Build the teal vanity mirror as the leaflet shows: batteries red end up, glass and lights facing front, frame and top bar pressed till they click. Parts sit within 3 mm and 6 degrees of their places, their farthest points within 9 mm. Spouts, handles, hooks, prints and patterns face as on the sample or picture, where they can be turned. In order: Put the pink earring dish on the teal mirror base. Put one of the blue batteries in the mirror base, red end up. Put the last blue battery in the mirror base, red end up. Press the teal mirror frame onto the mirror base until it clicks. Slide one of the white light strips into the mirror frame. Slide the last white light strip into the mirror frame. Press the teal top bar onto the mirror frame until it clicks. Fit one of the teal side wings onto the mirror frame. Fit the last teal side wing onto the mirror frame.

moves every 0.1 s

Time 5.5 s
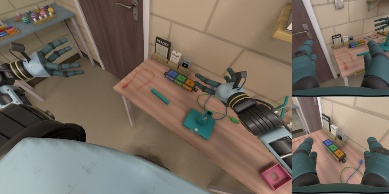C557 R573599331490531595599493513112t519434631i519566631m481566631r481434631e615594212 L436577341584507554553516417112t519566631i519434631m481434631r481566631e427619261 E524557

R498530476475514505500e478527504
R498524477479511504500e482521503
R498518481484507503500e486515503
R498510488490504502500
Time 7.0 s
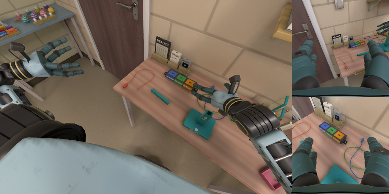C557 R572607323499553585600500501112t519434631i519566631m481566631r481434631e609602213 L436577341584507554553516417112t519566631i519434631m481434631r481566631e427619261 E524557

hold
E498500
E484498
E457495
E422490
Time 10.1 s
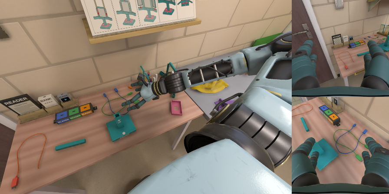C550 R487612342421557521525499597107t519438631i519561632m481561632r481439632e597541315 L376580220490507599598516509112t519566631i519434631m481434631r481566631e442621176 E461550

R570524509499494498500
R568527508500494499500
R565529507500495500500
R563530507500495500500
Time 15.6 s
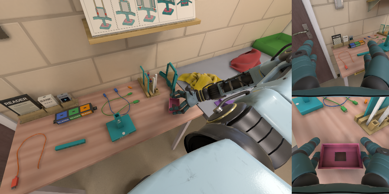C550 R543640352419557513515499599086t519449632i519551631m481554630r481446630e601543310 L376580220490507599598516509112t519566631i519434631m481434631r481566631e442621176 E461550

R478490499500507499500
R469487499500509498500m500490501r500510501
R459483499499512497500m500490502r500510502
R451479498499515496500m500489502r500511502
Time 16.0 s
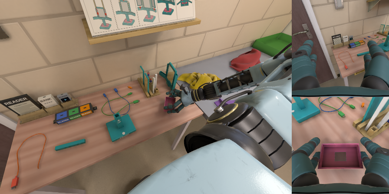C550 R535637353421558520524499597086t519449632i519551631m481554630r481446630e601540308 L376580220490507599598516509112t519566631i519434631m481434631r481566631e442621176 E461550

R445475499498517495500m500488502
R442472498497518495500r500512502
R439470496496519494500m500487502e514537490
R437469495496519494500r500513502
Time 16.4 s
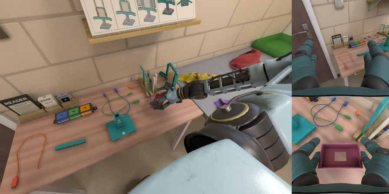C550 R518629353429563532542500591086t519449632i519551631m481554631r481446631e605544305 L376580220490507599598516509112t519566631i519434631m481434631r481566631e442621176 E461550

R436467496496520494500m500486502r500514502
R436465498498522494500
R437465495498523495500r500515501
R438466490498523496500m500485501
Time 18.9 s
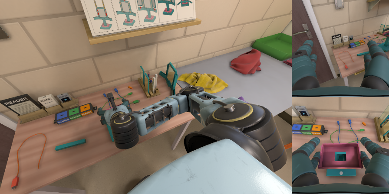C550 R470612324463558573589499546086t519449631i519551631m481553631r481447631e551598326 L376580220490507599598516509112t519566631i519434631m481434631r481566631e442621176 E461550

Rm500475500r500525500
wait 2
R501500500m500474500r500526500
R502502500500500501500
R502504500501500502500m500473500r500527500
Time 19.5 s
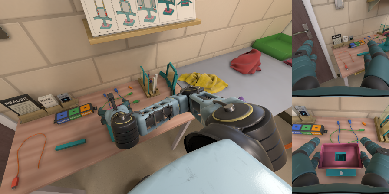C550 R470612324463558573589500546086t519449631i519551631m481553631r481447631e552598326 L376580220490507599598516509112t519566631i519434631m481434631r481566631e442621176 E461550

R503505500501499502500e508504497
R503506500501499502500r500528500e509505495
R503506500m500472500e508507494
R502506500e507507493
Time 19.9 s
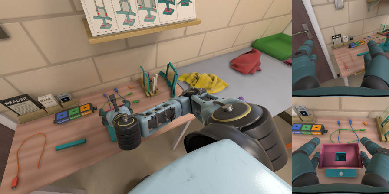C550 R471614324461556573589501546086t519449631i519551631m481553631r481447631e554599325 L376580220490507599598516509112t519566631i519434631m481434631r481566631e442621176 E461550

R502506500m500471500r500529500e505508493
R501505500e504508492
R501505500e504509492
R501505499m500470500r500530500e504508492
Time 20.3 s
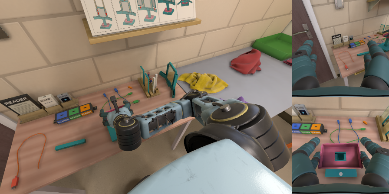C550 R471615324461556573589501546086t519449631i519551631m481553631r481447631e556602322 L376580220490507599598516509112t519566631i519434631m481434631r481566631e442621176 E461550

R501504499
Rr500531500
Rm500469500
hold
Rm500468500r500532500
hold
R501501500
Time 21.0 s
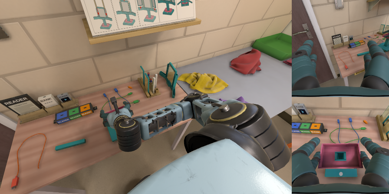C550 R471616324461556573589501547086t519449631i519551631m481553631r481447631e556603321 L376580220490507599598516509112t519566631i519434631m481434631r481566631e442621176 E461550

R501507500m500467499r500533499e504506493
R501516500e509512487
R501527500e514518478
R501536500m500466499r500534499e517521473
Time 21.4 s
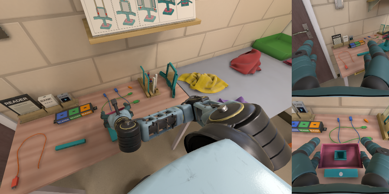C550 R470620324461556573589501546086t519449631i519551631m481553631r481447631e558606318 L376580220490507599598516509112t519566631i519434631m481434631r481566631e442621176 E461550

R501542500e518522468
R502544500e518520467
R502541500501500500500m500465498r500535498e516517469
R502535500e513514472
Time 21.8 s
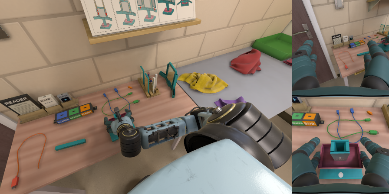C550 R470633324461556573589501546086t519449631i519551631m481553631r481447631e563612308 L376580220490507599598516509112t519566631i519434631m481434631r481566631e442621176 E461550

R501527499e509511478
R501520500t500492499i500508500m500472502r500528502e507508482
Rt500485500i500515500m500480507r500520507e504506486
R501505500m500483507r500517507
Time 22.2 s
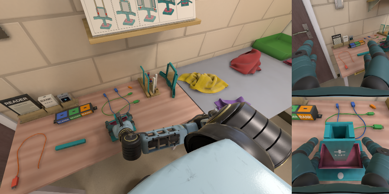C550 R470640324461556573589501546099t519442631i519557631m481554632r481447632e566615302 L376580220490507599598516509112t519566631i519434631m481434631r481566631e442621176 E461550

Rt500492500m500484507r500515507
Rm500487505r500513505
Rm500489503r500511503
Rm500490502r500510502
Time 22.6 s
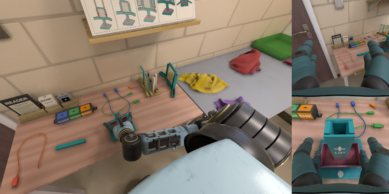C550 R471640324461556573589500546112t519434631i519566631m481555636r481444636e566616301 L376580220490507599598516509112t519566631i519434631m481434631r481566631e442621176 E461550

Rm500492502r500508502
Rm500494501r500506501
Rm500497501r500504501
Rm500498500r500502500
Rm500500499r500500499
Rm500502499r500499499
Rm500504498r500497498
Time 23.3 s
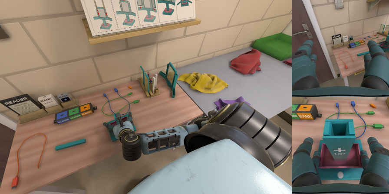C550 R471641324461556573589501546112t519434631i519566631m481558634r481442634e566616301 L376580220490507599598516509112t519566631i519434631m481434631r481566631e442621176 E461550

R500500501m500505498r500496498
R500499500m500506497r500495497e501503495
R501497499m500506498r500494498e501504491
Rm500505498r500495498e502505489
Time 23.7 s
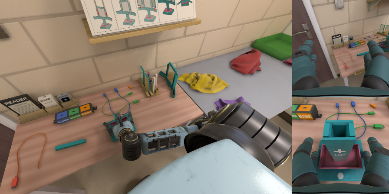C550 R470640324461556573589501546112t519434631i519566631m481564632r481437632e566616300 L376580220490507599598516509112t519566631i519434631m481434631r481566631e442621176 E461550

R502496499r500496499
Re501503492
hold
R501499499
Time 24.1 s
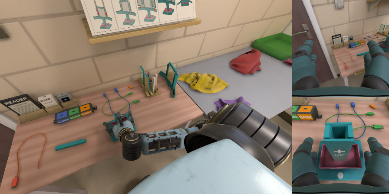C550 R471640324461556573589501546112t519434631i519566631m481566631r481434631e567617297 L376580220490507599598516509112t519566631i519434631m481434631r481566631e442621176 E461550

hold
hold
hold
R504498495e503502491
R507495489e505505482
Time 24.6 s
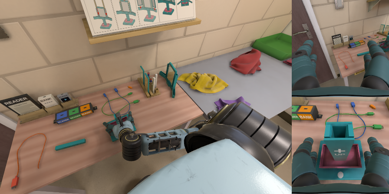C550 R471640324461556573589501546112t519434631i519566631m481566631r481434631e567618297 L376580220490507599598516509112t519566631i519434631m481434631r481566631e442621176 E461550

R510490482499500500500e507507474
R510485480499501499500e505508471
R502476494498503499500e491509480
R492467513497504499500t500506500i500493500m500494500r500506500e476509493
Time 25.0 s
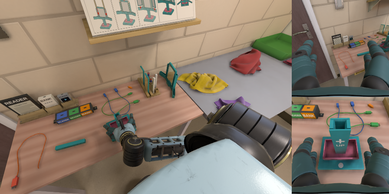C550 R473636319462557573589501546112t519434631i519566631m481566631r481434631e568620289 L376580220490507599598516509112t519566631i519434631m481434631r481566631e442621176 E461550

R486459531497504500500t500512500i500487500m500488500r500512500e466507508
R485454542497503501500m500488500r500512500e465503518
R492453548498501501500t500510500i500488500m500489500r500511500e475497524
R501454552499499502500t500510500i500488500m500489500r500511500e487492528
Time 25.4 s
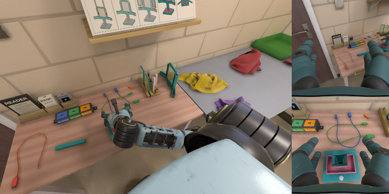C550 R469623330465559572591502542091t519446632i519553631m481554631r481446631e558621293 L376580220490507599598516509112t519566631i519434631m481434631r481566631e442621176 E461550

R511457554501496503500t500511500i500488500m500489500r500511500
R520461556502494503500t500510500i500488500m500489500r500511500
R527466557502492503500t500510500i500488500m500489500r500511500
R533471557502491503500t500511500i500488500m500489500r500511500e539478522
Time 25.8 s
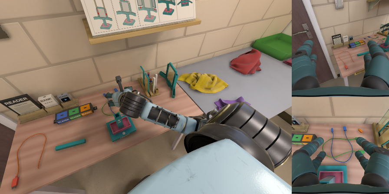C550 R473611347460558570588504547066t519458632i519540631m481542631r481458631e561617301 L376580220490507599598516509112t519566631i519434631m481434631r481566631e442621176 E461550

R537476557502490503500t500511500i500488500m500489500r500511500e546475517
R539480557502490503500t500511500i500488500m500488500r500512500e548472513
R540484558501489503500t500512500i500488500m500488500r500512500
R541487558500489502500t500508500i500495500m500488500r500512500
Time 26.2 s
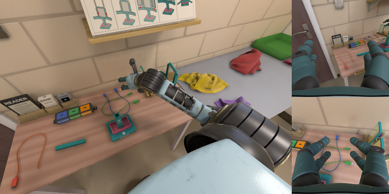C550 R484605364451557566582506557039t519471632i519527631m481530631r481470631e575609305 L376580220490507599598516509112t519566631i519434631m481434631r481566631e442621176 E461550

R542490558499489502500t500506500i500494500m500494500r500506500
R542493558499489501500t500502499i500499499
R542497559498489501500t500508497i500489497m500491497r500509497
R542501559497488500500t500502499i500499499m500498499r500502499
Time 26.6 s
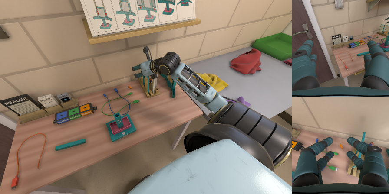C550 R496603382442557558574507567027t519478631i519522631m481522631r481477631e584601308 L376580220490507599598516509112t519566631i519434631m481434631r481566631e442621176 E461550

R540506559495488499500t500507498i500491498m500490497r500510497
R539512559494487497500t500498501i500503501m500502501r500498501
R534521556492487494500r500498501
R530530552490486491500
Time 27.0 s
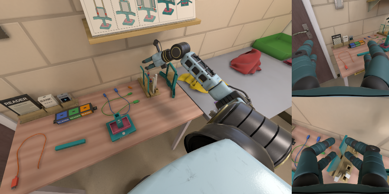C550 R508606400436562546564510576022t519480630i519519630m481519630r481481630e585594315 L376580220490507599598516509112t519566631i519434631m481434631r481566631e442621176 E461550

R520538540489486488500
R511544527488487486500
R501544512489488486500
R495542501490488486500
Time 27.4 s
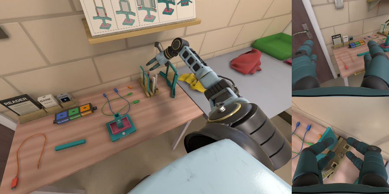C550 R513619411439574528554513583026t519479631i519521631m481521631r481479631e574590324 L376580220490507599598516509112t519566631i519434631m481434631r481566631e442621175 E461550

R492535495492489488500
R492529493494490490500
R494522494496492493500
R497515496498494495500
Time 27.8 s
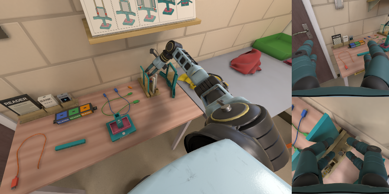C550 R511630409446582516546514588026t519479631i519521631m481521631r481479631e566589328 L376580220490507599598516509112t519566631i519434631m481434631r481566631e442621175 E461550

R498509497499496497500
hold
R500501499
hold
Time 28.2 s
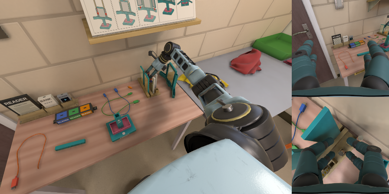C550 R511632409447584513544514589026t519479631i519521631m481521631r481479631e564589329 L376580220490507599598516509112t519566631i519434631m481434631r481566631e442621175 E461550

hold
R500499499
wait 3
R500499498
hold
hold
R500499499
hold
hold
R500503499
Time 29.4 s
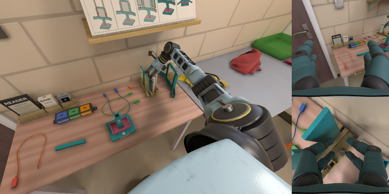C550 R511632409447584513544514589026t519479631i519521631m481521631r481479631e564589329 L376580220490507599598516509112t519566631i519434631m481434631r481566631e442621175 E461550

R500507499
R500511499
R500513499
R501512500
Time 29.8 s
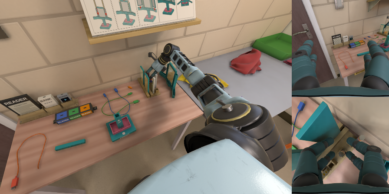C550 R511635409447584513543514589026t519479631i519521631m481521631r481479631e563589329 L376580220490507599598516509112t519566631i519434631m481434631r481566631e442621175 E461550

R501510500t500504500i500496500m500495500r500505500
R501506499500500500500
R500504499t500504500
Rt500504500i500496500m500495500r500505500
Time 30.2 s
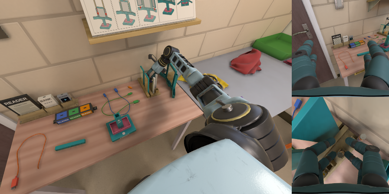C550 R511638409447584513543514589019t519483631i519518631m481517631r481483631e563590329 L376580220490507599598516509112t519566631i519434631m481434631r481566631e442621175 E461550

Rt500504500i500496500m500495500r500505500
Rt500504500m500495500
Rt500504500i500496500m500498500r500502500
Rt500504501i500496501m500501500r500499500
